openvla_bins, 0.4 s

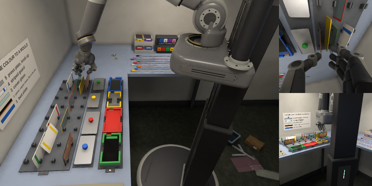R -349 -141 1161, -27 50 82, -96 -17 -21, 25, tips 0 -26 176, 30 23 178, 0 23 178, -30 23 178. Base. Camera 712, 4 -80 -59

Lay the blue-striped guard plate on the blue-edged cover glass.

79 129 127 97 127 116 42 128 128 128 128 128 128 128 128 128 128 128 128 128 128 128
